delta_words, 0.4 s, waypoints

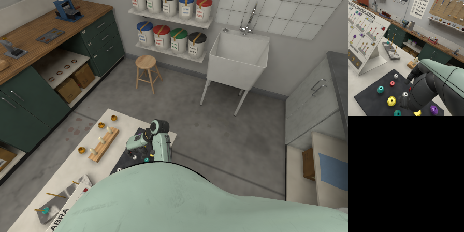R -201 821 293, -6 97 -23, -99 -3 11, 24, tips 19 26 149, 20 86 150, 8 52 89, -14 49 80. Base. Camera 953, 0 83 56, 100 0 0

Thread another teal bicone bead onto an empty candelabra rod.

R right 49 down 59 away 27 tipnear 2 cw 7 tipright 1t500500500i500500500m500501500r500500500 B500500500
